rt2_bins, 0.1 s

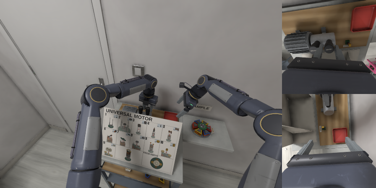R 602 -76 212, -1 42 -91, 100 0 -1, 110. L 608 116 149, 0 0 -100, -20 -98 0, 38. Base. Camera 57 21 748, 74 19 -64, 25 -97 0

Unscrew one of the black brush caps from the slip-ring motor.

0 128 128 128 128 128 128 0 128 128 128 128 128 128 254 128 128 128
